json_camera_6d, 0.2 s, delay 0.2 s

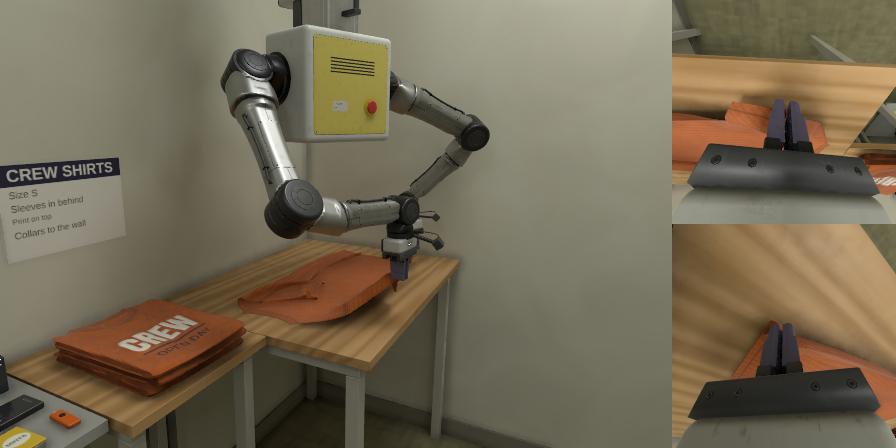R 291 84 1738, 15 98 13, 29 8 -95, 3. L 168 133 1227, 1 98 21, -58 17 -80, 5. Base. Camera 1302, 1 -98 -21
{"right": {"position": [0.291, 0.084, 1.738], "rotation": [0.943, -0.187, 0.274, 0.294, 0.085, -0.952], "gripper": 0.003}, "left": {"position": [0.168, 0.133, 1.227], "rotation": [0.817, 0.110, -0.567, -0.577, 0.174, -0.798], "gripper": 0.005}, "base": [0.000, 0.000, 0.000]}

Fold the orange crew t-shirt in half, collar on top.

{"right": {"position": [0.276, 0.078, 1.745], "rotation": [0.934, -0.236, 0.269, 0.284, 0.034, -0.958], "gripper": 0.004}, "left": {"position": [0.132, 0.108, 1.244], "rotation": [0.818, -0.017, -0.575, -0.562, 0.186, -0.806], "gripper": 0.004}, "base": [0.000, 0.000, 0.000]}
